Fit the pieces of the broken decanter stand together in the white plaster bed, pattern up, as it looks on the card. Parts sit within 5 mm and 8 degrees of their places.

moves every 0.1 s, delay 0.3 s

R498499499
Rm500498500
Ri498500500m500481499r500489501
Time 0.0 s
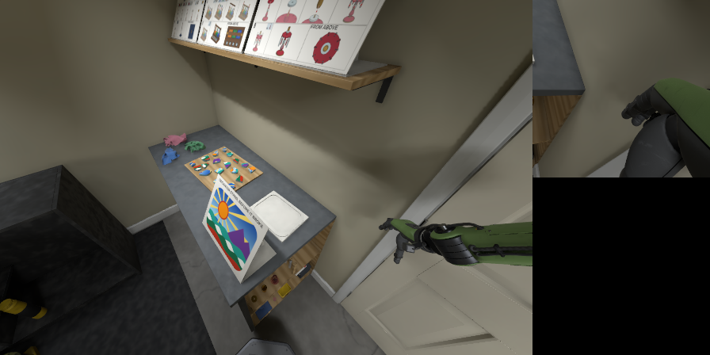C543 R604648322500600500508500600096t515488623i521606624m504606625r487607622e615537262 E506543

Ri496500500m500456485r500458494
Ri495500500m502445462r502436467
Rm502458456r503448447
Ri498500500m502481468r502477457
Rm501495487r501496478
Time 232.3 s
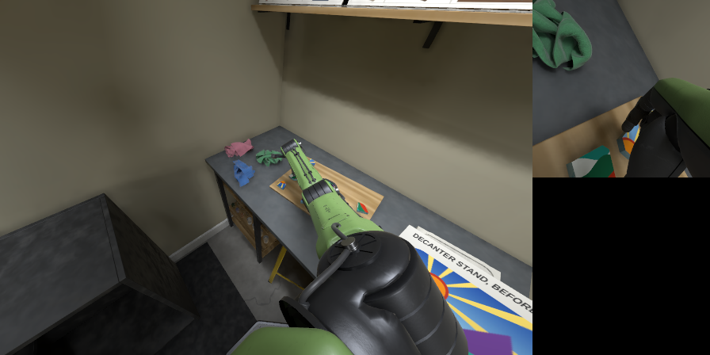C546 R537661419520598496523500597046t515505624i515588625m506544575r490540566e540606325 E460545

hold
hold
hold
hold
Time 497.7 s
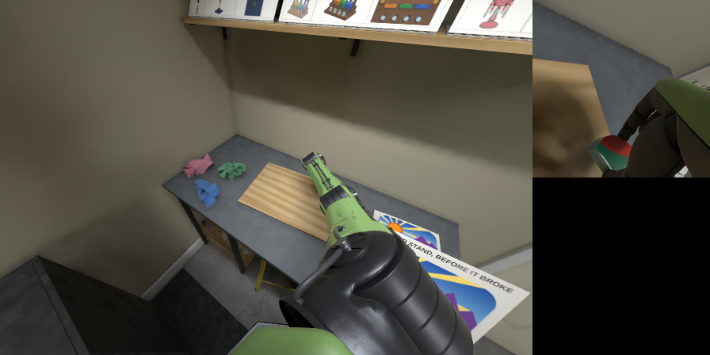C546 R577673383508595469598498518020t515522624i515572625m507544563r490543556e552607317 E460545

R521471524513473493500
R518472521511472492500
R514475518510471491500
R511477515509471491500
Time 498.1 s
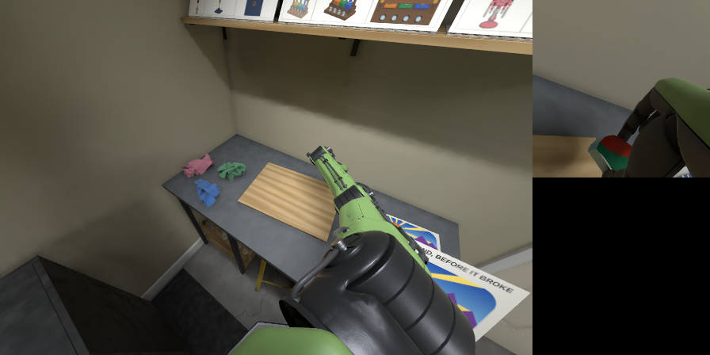C546 R586663400521597492586486549021t515522624i515572625m507545563r490543555e561605315 E460545

R507480511508472490500
R505481508507472490500
R501482506506471490500
R499484504505471490500
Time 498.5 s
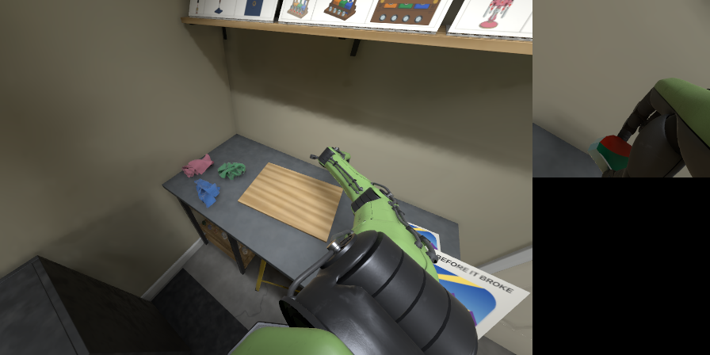C546 R590655412532594515558469575021t515522624i515571625m507545563r490543555e572602311 E460545

R496486501503472490500
R494489499503472490500
R491492496502472490500
R489496491502472491500
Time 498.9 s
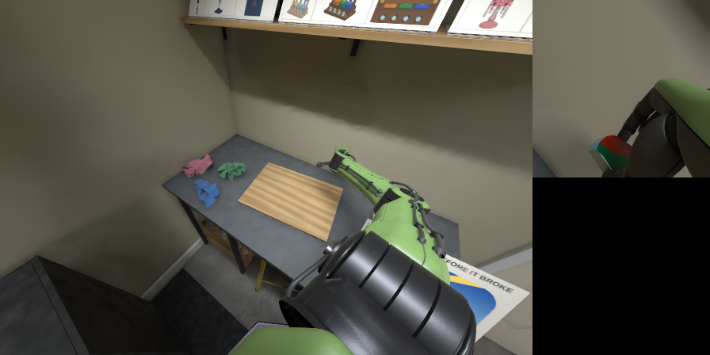C546 R589649418534587535518457589021t515522624i515571625m507545563r490543555e583596306 E460545

R486498483501471491500
R485498476500471491500
R484495471499470492500
R484492467498470492500
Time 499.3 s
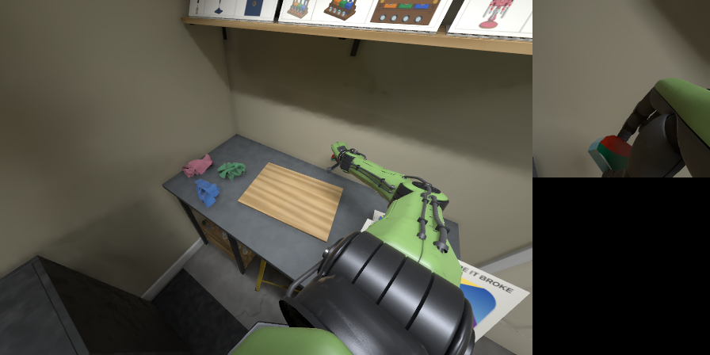C546 R586646422529582549476456587021t515522624i515571625m507545563r490543555e588589305 E460545

R483489465497470492500
R483486464497471492500
R482483463496471492500
R481480462495471492500
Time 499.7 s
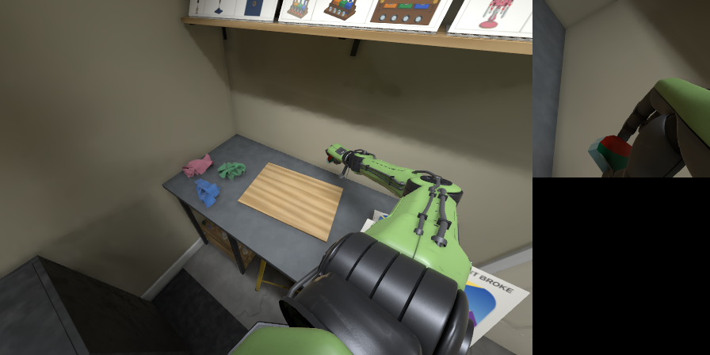C546 R579645418516580558437463569021t515522624i515571625m507545563r490543555e591584304 E460545

R480477462495471492500
R479475463495471492500
R479474465495474493500
R480474468495477493500
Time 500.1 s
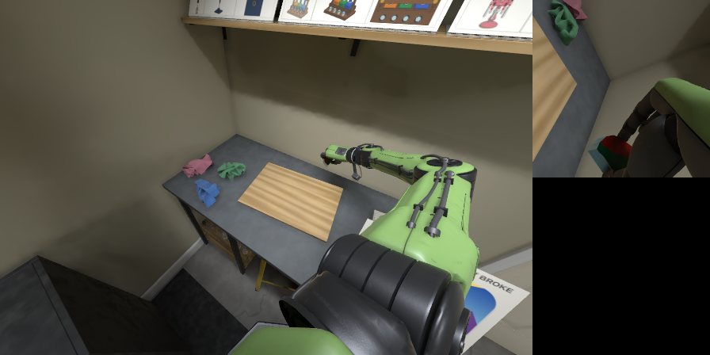C546 R572641410501582557411475538020t515522624i515571625m507545563r490543555e593573306 E460545

R483476471496482495500
R486480474497486496500
R492485477
hold
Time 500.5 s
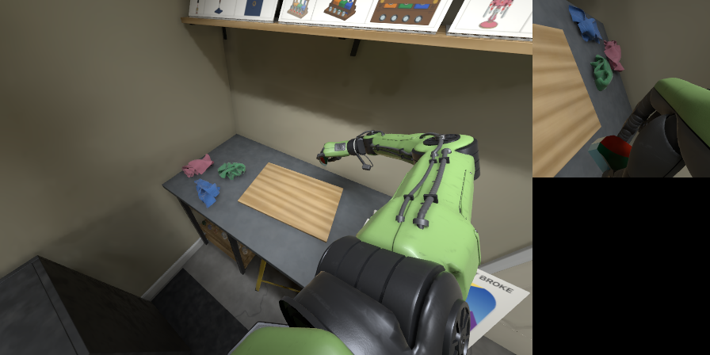C546 R564634403490585551401485505020t515522624i515571625m507545563r490543555e590562312 E460545

R498492482500500500500
R498492482
B500500501
B500500510
B500500527
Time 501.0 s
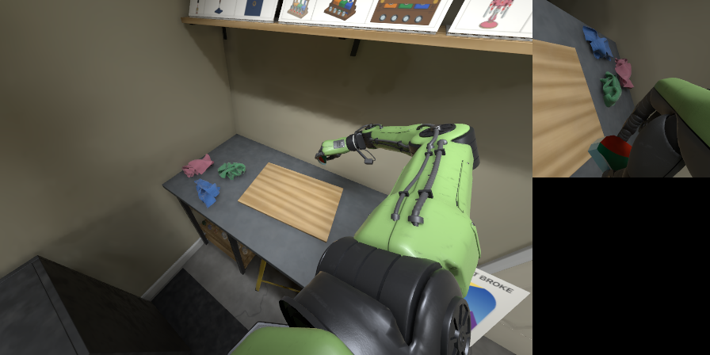C546 R562632402488587548401488497020t515522624i515571625m507545563r490543555e588558314 E460545

R496492483 B500500546
R494492483 B500500560
R494492483500500499500 B500500565
B500500563
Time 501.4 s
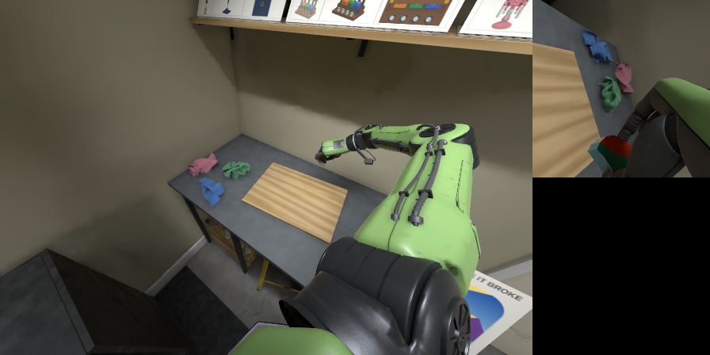C546 R562632402487587548401487497020t515522624i515571625m507545563r490543555e589558313 E460545

B500500552
R499491481 B500500536
B499500517
R500494486 B496500505
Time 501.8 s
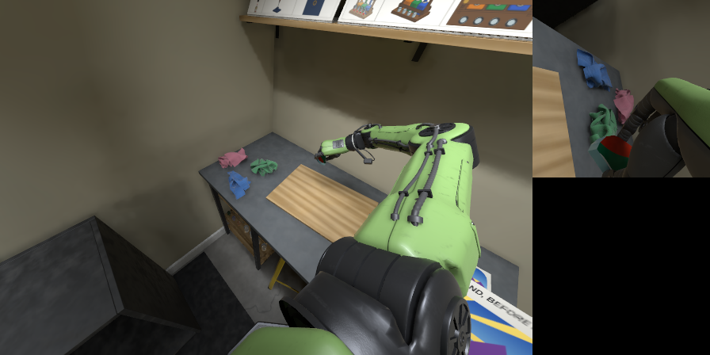C546 R562632401488587548401488496020t515522624i515571625m507545563r490543555e590557312 E460545

R502500495 B489500498
R503504501 B479500498
B470500499
B462500499
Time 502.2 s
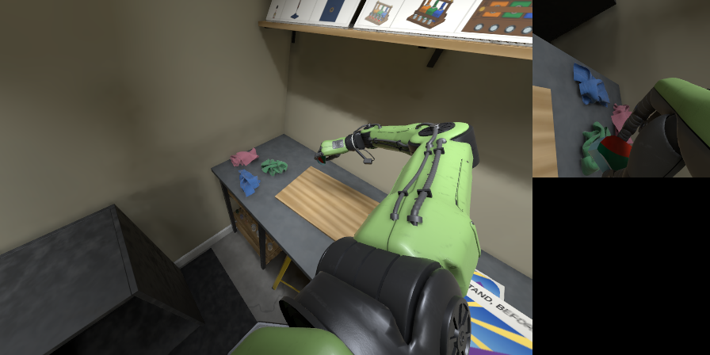C545 R562630403488586549401489496020t515523624i515571625m507545563r490543555e588558321 E460545

B454500499
B446500499
B440500500
B436500499
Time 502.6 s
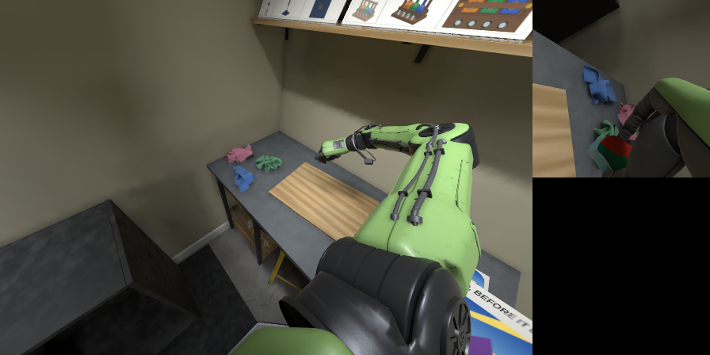C546 R562631402488587548401488497020t515523624i515571625m507545563r490543555e586558320 E460545

B432500499
B428500499
B426500500
B425500499
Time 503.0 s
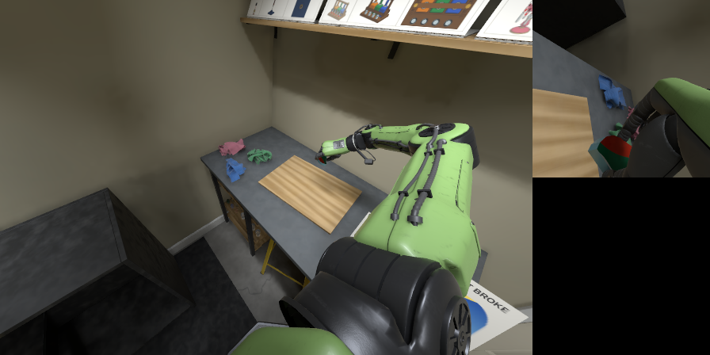C546 R563631403488587548401488497020t515523624i515571625m507545563r490543555e586558321 E460545

B425501499
B426501499
B429500501
B433500502
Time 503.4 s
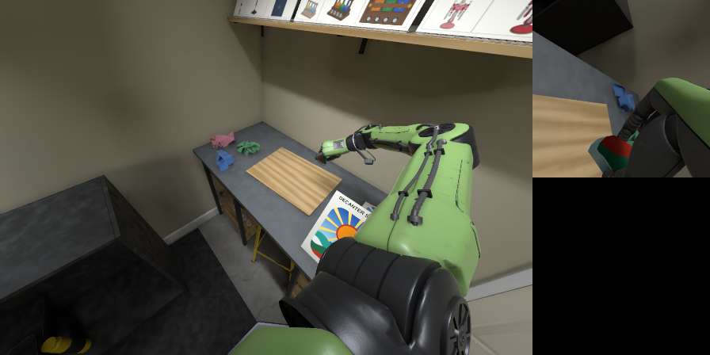C546 R563631403488587548401488497020t515523624i515571625m507545563r490543555e586558322 E460545

B438500501
B443500499
Rt502512498 B450500500
B457500499
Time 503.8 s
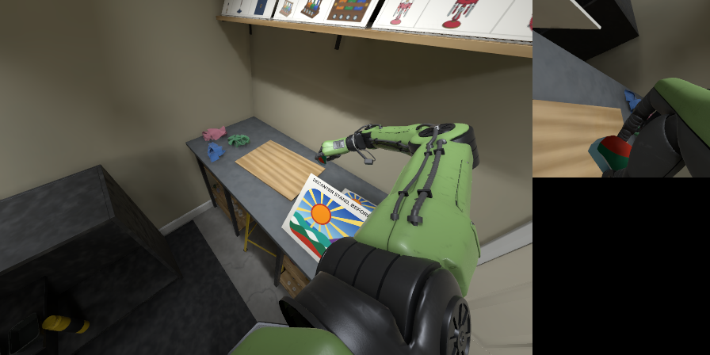C546 R562631403488587548401488497020t515523624i515571625m507545563r490543555e586558322 E460545

B465500499
B472500499
B481500500
B491500500
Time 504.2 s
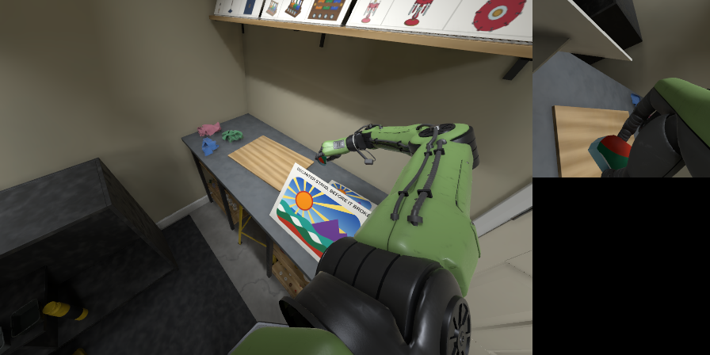C546 R562631403488587548401488497020t516523624i515572625m507545563r490543555e586558321 E460545

B498500493
B501500477
R500500498 B501500460
B500500453
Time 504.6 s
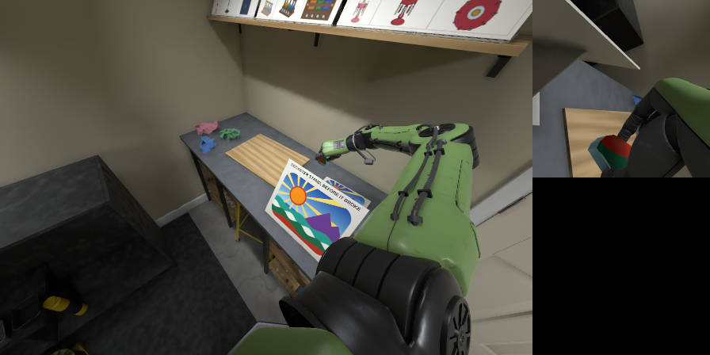C546 R562630403488587549401488497020t516523624i515572625m507545563r490543555e588558320 E460545

B500500460
B499500478
hold
R489489480t500511498
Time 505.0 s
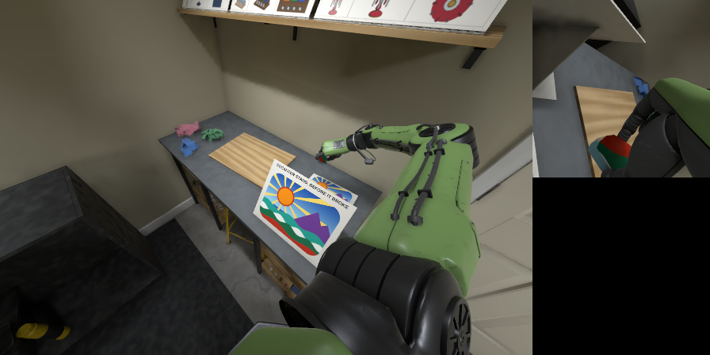C547 R562634400488587547401488497020t516523624i515572625m507545563r490543555e585557312 E460545

hold
hold
hold
hold
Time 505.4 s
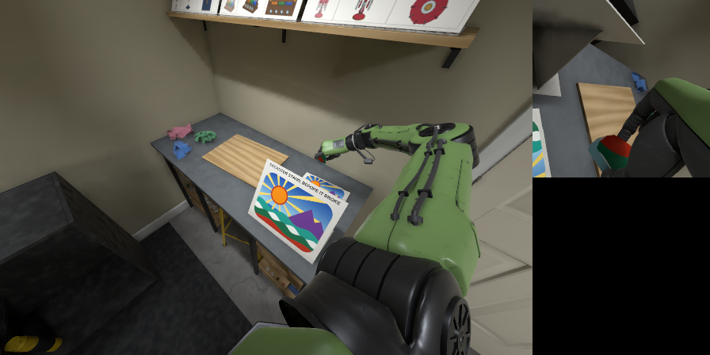C546 R562632402488587548401488496020t516523624i515572625m507545563r490543555e589557315 E460545

hold
R495490482
hold
hold
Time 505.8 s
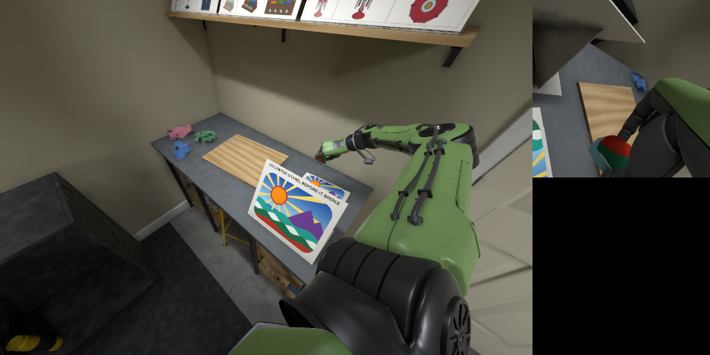C546 R562632401488587548401488496020t516523624i515572625m507545563r490543555e587558314 E460545

R500493482
R498497482e500506500
R497503482e500513500
R497510482e500520500
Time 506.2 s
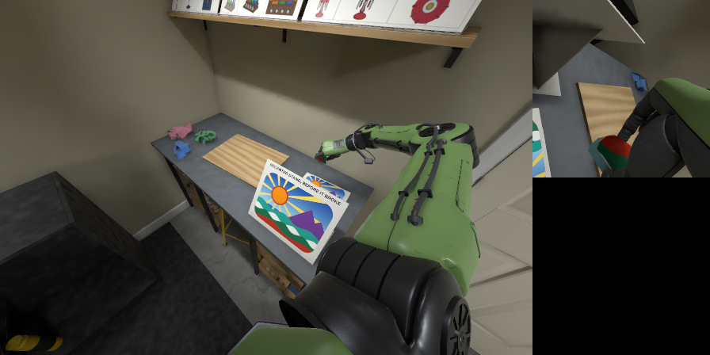C546 R562632402488587548401488496020t516523624i515572625m507545563r490543555e587557314 E460545

R498516483e501523499
R499521483e502526499
R498521483e501526499
R498518483e501525499
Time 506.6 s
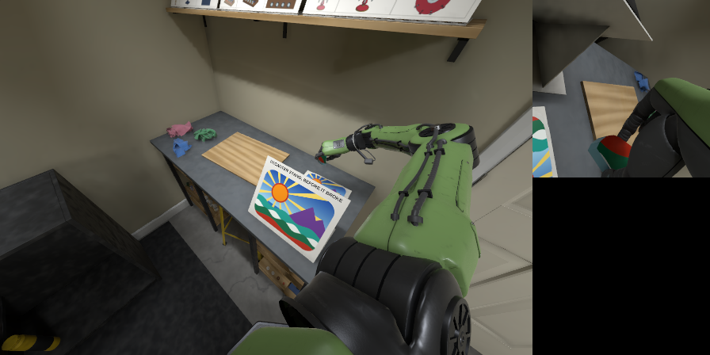C546 R562632402488587548401488496020t516523624i515572625m507545563r490543555e588556314 E460545

R498517484e501525499
R498516484e500524500
R498516484e500524500
R498515484e500524500
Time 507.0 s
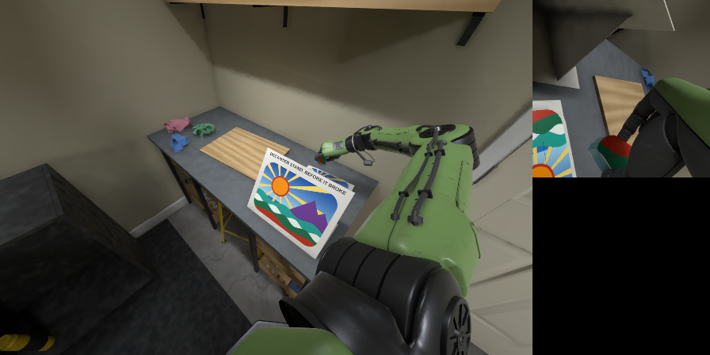C546 R562633401488587549401489497020t516523624i515572625m507545563r490543555e588557314 E460545

R499516484t499511498e501524499
R498516485e501524499
R498515485e500524500
R498512485e499523501
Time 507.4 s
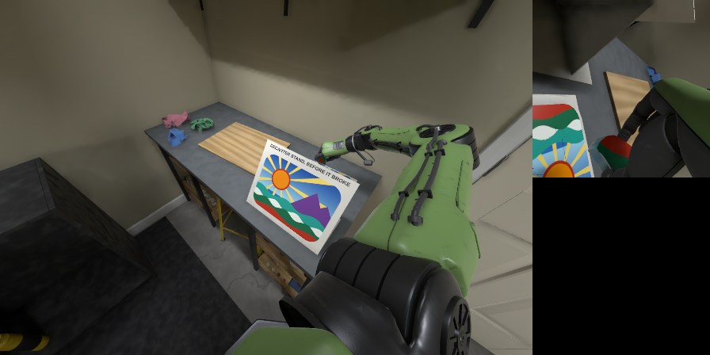C546 R562633401488587548401488497020t516523624i515572625m507545563r490543555e588557314 E460545

R499506484e500517500
R498498484e500508500
hold
hold
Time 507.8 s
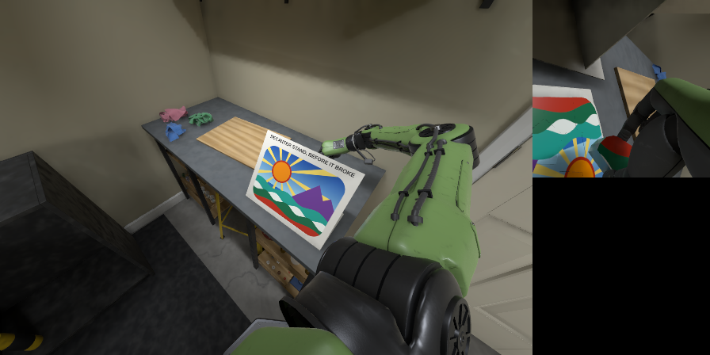C546 R562632402488587548401488497020t515523624i515572625m507545563r490543555e588556315 E460545

hold
hold
R500492480500496499500t502511498
R502490474499490497500
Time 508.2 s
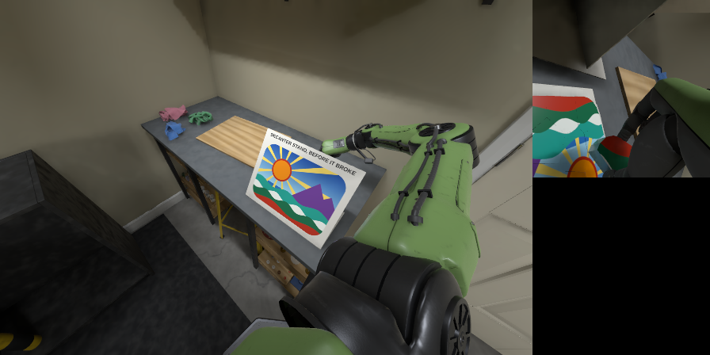C546 R562632402488587548401488496020t515523624i515572625m507545563r490543555e588557315 E460545

R504489469499485495500
R505490465498481495500
R507493460498479494500
R508496456497478494500
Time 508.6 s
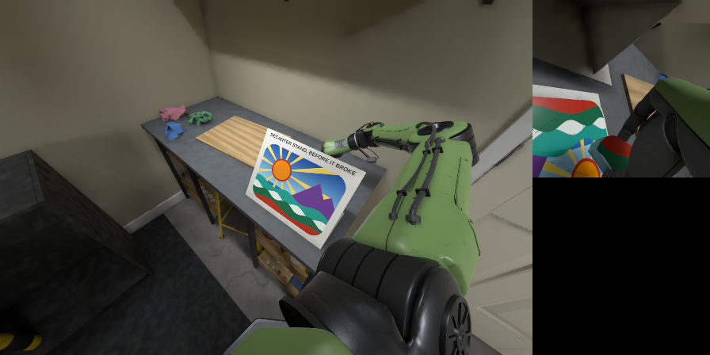C546 R563631399486588546401490487020t516523624i515571625m507545563r490543555e587557315 E460545

R510501451496477495500
R511506448495477496500
R511508449494480496500
R511510452494484497500
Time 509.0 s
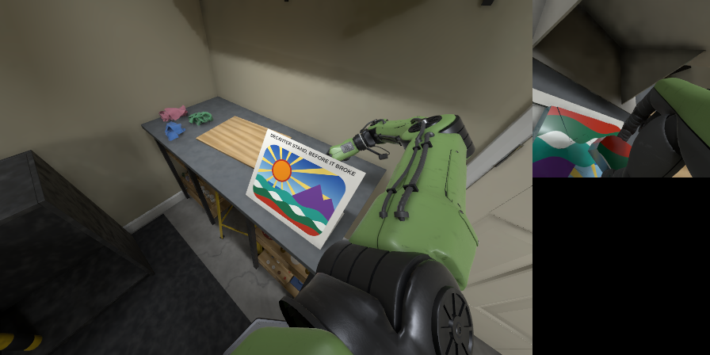C546 R568632389480590538409497459020t516523624i515571625m507545563r490543555e584555317 E460545

R508508458496488498500
R505504465497492499500
R500498474498495499500
hold
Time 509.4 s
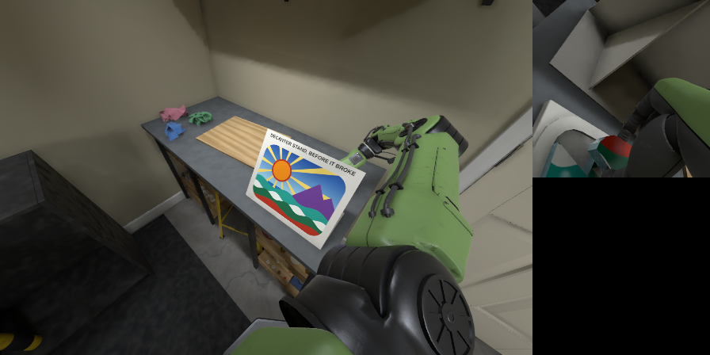C546 R574639375475593526423497437020t516523624i515571625m507545563r490543555e583556319 E460545

hold
hold
R496495485500501499500
R497498485501501498500
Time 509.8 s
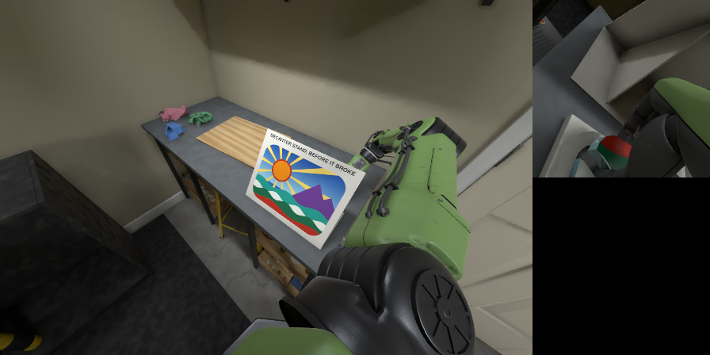C546 R576641371474594522427496432020t516523624i515571625m507545563r490543555e582558319 E460545

R496499486
R495498487502500499500
R495495488502500499500
R495495488503501498500
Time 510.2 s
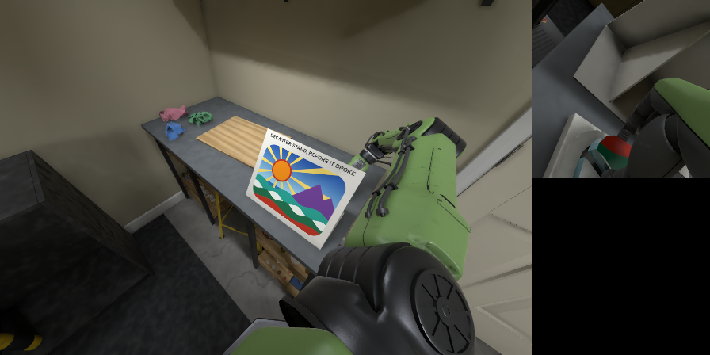C546 R577643371476594522426497433020t516523624i515571625m507545563r490543555e582558319 E460545

R495494489
R495494488
hold
hold
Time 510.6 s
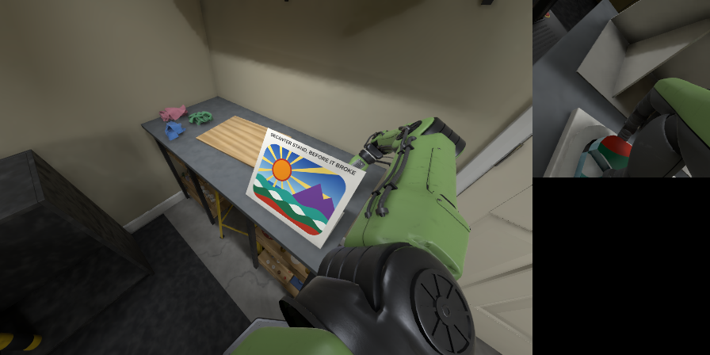C546 R577644372478594525426500433020t515523624i515572625m507545563r490543555e582558319 E460545

hold
hold
R495493486
hold
hold
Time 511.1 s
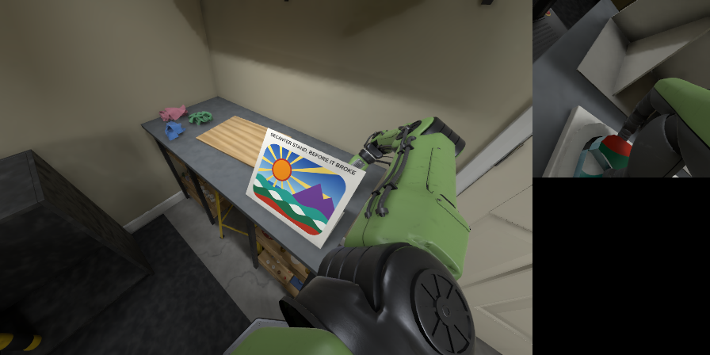C546 R577643373478594525426501433020t515524624i515572625m507545563r490543555e582558320 E460545

hold
Rt501506499i501493499
Rt500501500i500499500
Rt500499500i500501500
R495493486t500497500i500502500
Rt500496500i500503500
Rt500495500i500503500
Rt501495500
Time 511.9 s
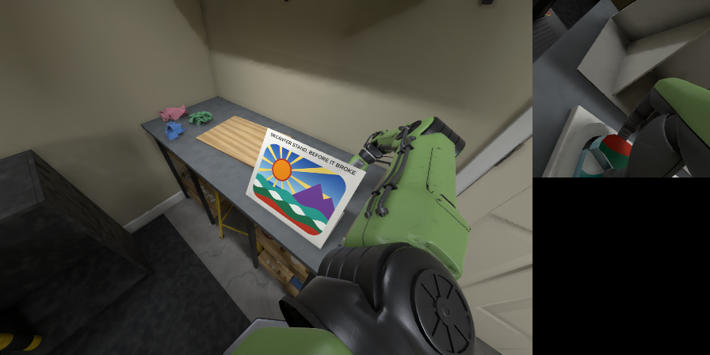C546 R577643373478594525426501433021t515524624i516574626m507545563r490543555e582558320 E460545

Rt501495501i500501500
hold
Rt501496501
R495492485t501497500
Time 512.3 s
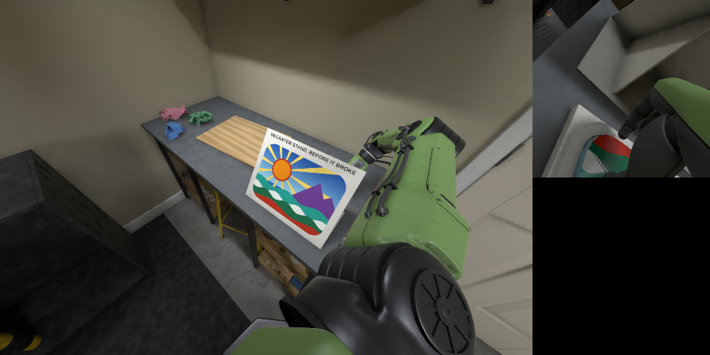C546 R577643373478594525426501433026t514520624i516577626m507545563r490543555e582557319 E460545

R495489486
R495485486499500501500t502498500
R494480485498499501500t501499500m500499503r500499503
R494479484497499501500t500501500m500499506r500498506
R495484485r500498508
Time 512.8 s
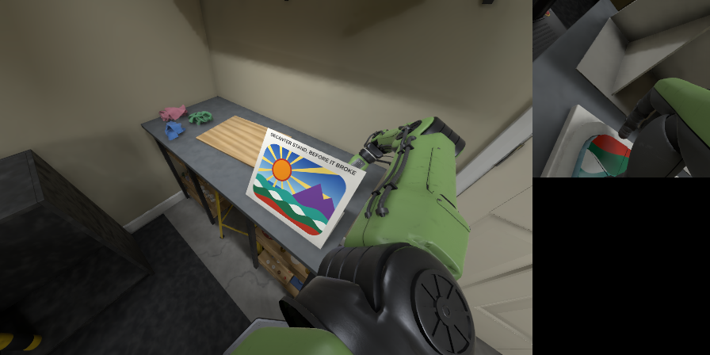C546 R577642373478594525426500433030t515516624i516578626m507545563r490543555e582557319 E460545

Rm500500506r500498506
Rm500500506r500499504
Rr500500503
R494491486502499500500t500493500i500506500
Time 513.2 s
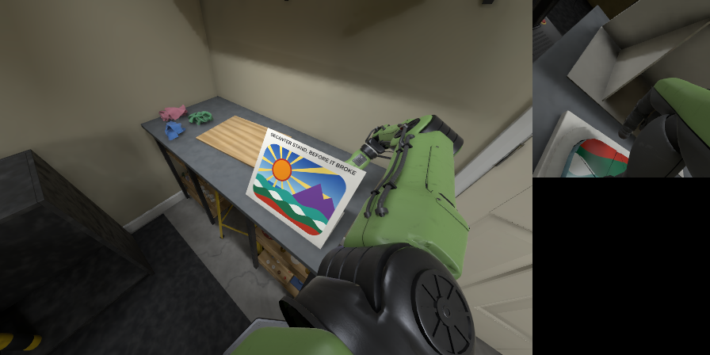C546 R577638373476595522426497432029t515516624i516578626m507544568r490541562e581557320 E460545

R494488490505495501500t500488500i500512500
R495484495509491501500
R495480500513486501500
R494476503516483502500
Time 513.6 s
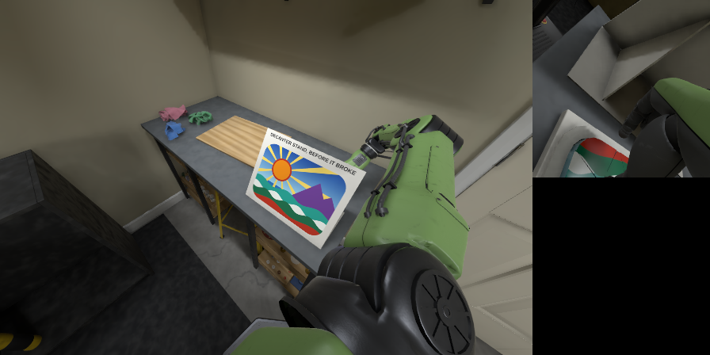C546 R577638374475594523427497431034t515513625i516581626m507544574r490540566e581557320 E460545

R493474504518482502500
R493474504518481501500
R493474504519481501500
R493474504519481501500
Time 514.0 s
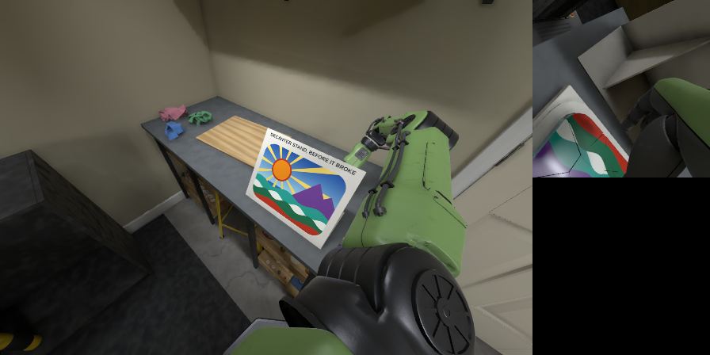C546 R576632380467588534443510419047t515505624i516589626m507544574r490540566e579555321 E460545

R492473503519481501500
R492473501518481500500
R492476499516483499500
R492479496514486499500
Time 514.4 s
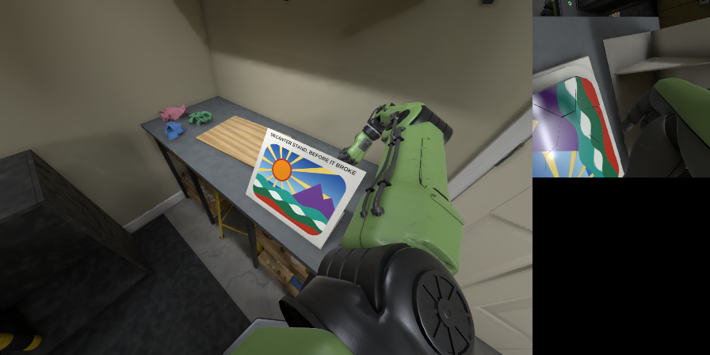C546 R575622389454577545466531411047t515504624i516589626m507544574r490540566e576553323 E460545

R492483493511489499500
R493488490508493500500
hold
R494496484
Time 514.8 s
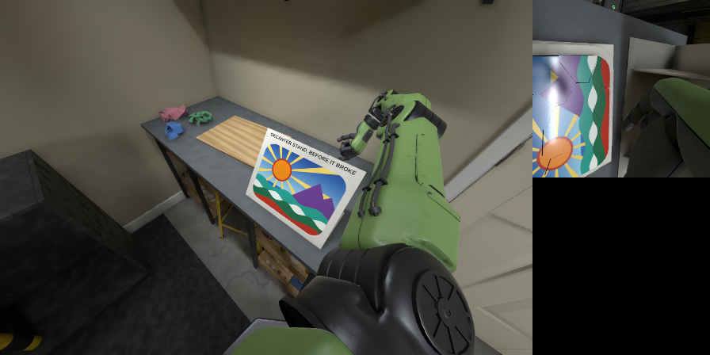C546 R574614395443567548486550414047t515504624i516589626m507544574r490540566e573552325 E460545

hold
hold
hold
hold
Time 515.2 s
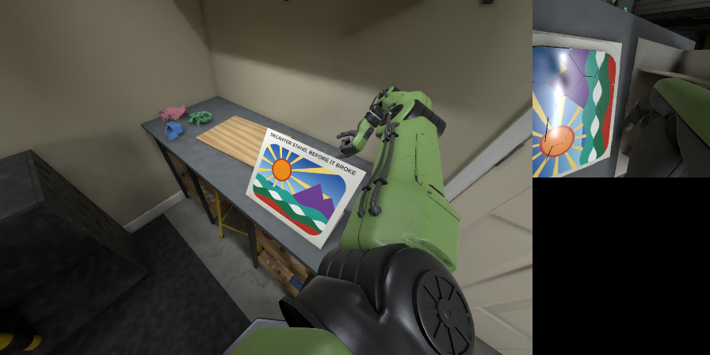C546 R574612397440564548490554416047t515504624i516589626m507544574r490540566e573551325 E460545

hold
hold
hold
hold
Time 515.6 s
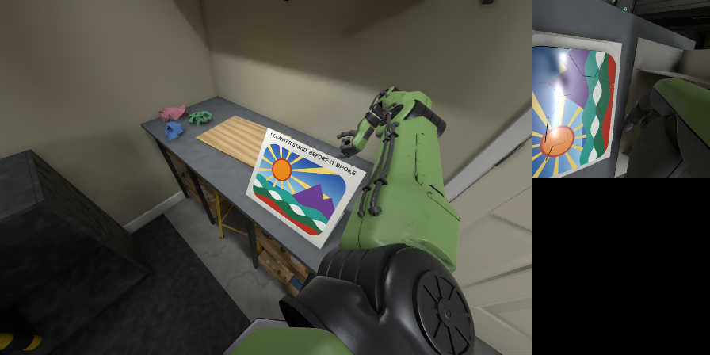C546 R574612397441564548490554416047t515504624i516589626m507544574r490540566e573551325 E460545

hold
hold
hold
hold
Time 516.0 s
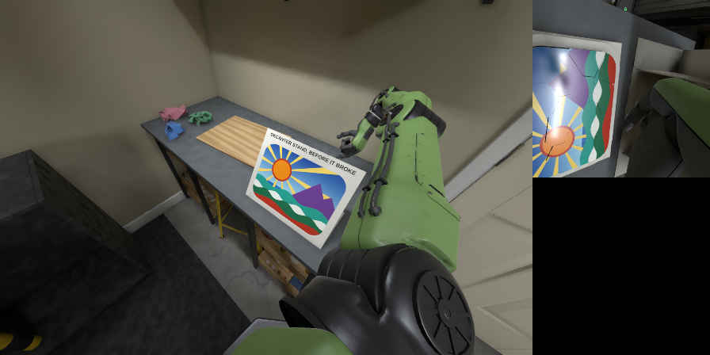C546 R574612397441564548490554416047t515504624i516589626m507544574r490540566e573551325 E460545

done
